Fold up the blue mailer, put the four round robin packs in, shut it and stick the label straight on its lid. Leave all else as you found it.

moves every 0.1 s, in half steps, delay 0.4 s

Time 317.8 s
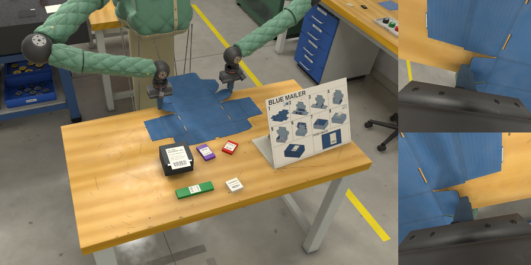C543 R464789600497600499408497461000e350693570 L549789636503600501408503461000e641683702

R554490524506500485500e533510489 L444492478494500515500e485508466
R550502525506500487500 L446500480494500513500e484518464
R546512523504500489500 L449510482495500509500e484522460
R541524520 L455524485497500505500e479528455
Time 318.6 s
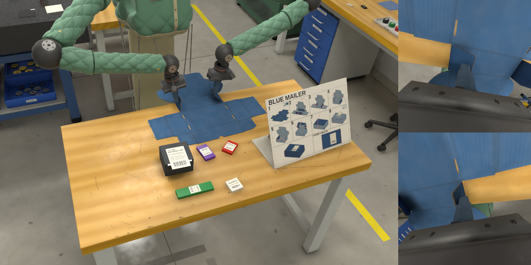C543 R485786609514599506409515462000e362699567 L528786627486599494409485462000e637687690

R503516504499500504500 L494518501501500496500e486512478
R492484499 L505484505500500500500e502488502
R479452493500500498500 L516456510
R466430487498500502500 L531432516501500496500
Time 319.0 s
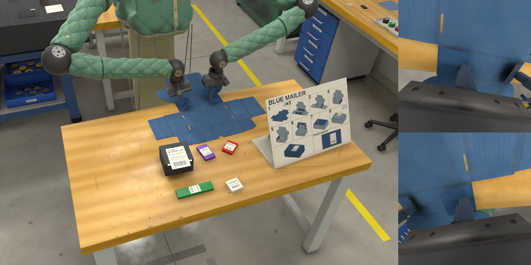C543 R489794611513599505409514462000e369704566 L524793625488599495409487462000e633692684

R457428482497500509500 L543426518503500491500
R465442467496500511500 L549442501502500490500
R477460453497500509500e486462500 L548460483503500491500
R486472448497500507500e492468499 L544472471505500493500
